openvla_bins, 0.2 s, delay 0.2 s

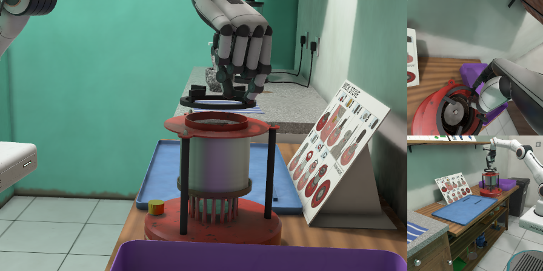R 65 -81 1086, -3 97 25, 69 20 -70, 16, tips 22 40 176, 22 91 177, 9 64 89, -14 61 80, -31 59 72. Camera 492, 3 -97 -24

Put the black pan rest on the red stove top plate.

128 130 128 128 128 128 2 128 128 128 128 128 128 128 128 128 128 128 128 128 128 128
